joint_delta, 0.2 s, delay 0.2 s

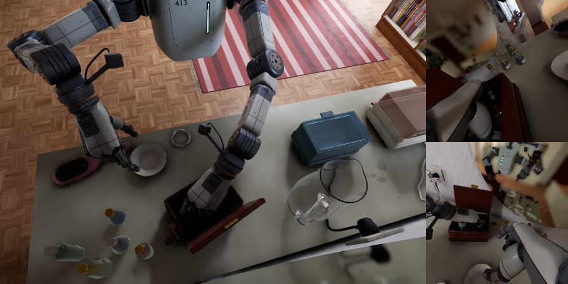R joints 74 65 -49 104 -99 77 -134, 488 -226 188, -1 37 -93, 100 -6 -3, 49, tips 15 3 124, 15 91 125, 6 43 74, -10 40 66, -22 39 60. L joints 71 -2 -59 41 76 -47 -29, 610 -111 41, 14 -21 -97, -54 80 -25, 25, tips 17 -19 107, 16 -75 108, 6 -43 74, -10 -41 64, -22 -40 57. Torso joints 433. Camera 762 -130 682, -45 15 -88, 26 97 4

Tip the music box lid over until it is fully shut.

R500500500500500500500499t501501500i501500500m500500500r500500500l500500500 L517506502518495481523520t499514515i499479518m500500500r500501502l500501502
